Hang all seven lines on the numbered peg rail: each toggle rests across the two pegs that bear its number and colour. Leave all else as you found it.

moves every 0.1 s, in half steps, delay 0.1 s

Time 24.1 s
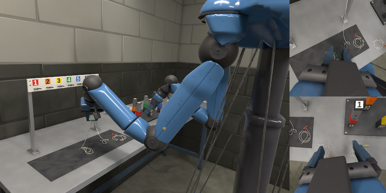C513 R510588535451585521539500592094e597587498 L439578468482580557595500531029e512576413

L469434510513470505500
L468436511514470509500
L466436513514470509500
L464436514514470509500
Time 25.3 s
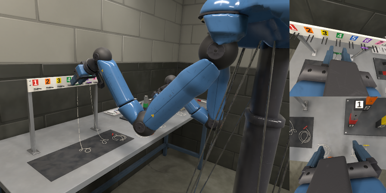C513 R510588536451585521539500592094e597587498 L417539477434556549559499580029e502566425

hold
hold
L500500500
hold
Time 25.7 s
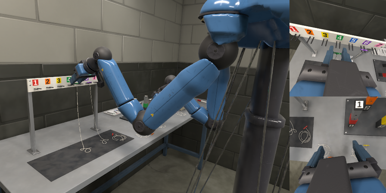C513 R510588535451585521539500592094e597587498 L416538478433556549559499581029e502566425

hold
hold
hold
hold
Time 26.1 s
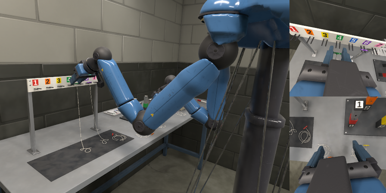C513 R510588535451585521539500592094e597587498 L416538478433556549559500581029e502566425

hold
hold
hold
hold
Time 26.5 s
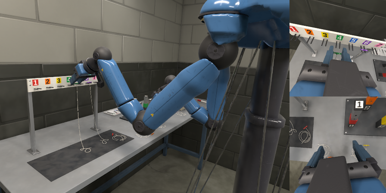C513 R510588535451585521539500592094e597587498 L416538478433556549559500581029e502566425

hold
L484502512498500500500
L468504525
L467506527
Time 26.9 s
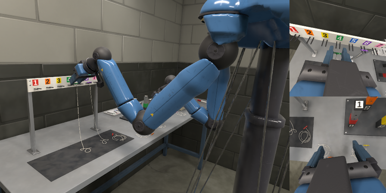C513 R510588535451585521539500592094e597587498 L415538479433556549559500581029e501565426

L475506519
L486506511
L495504503500500500514
hold
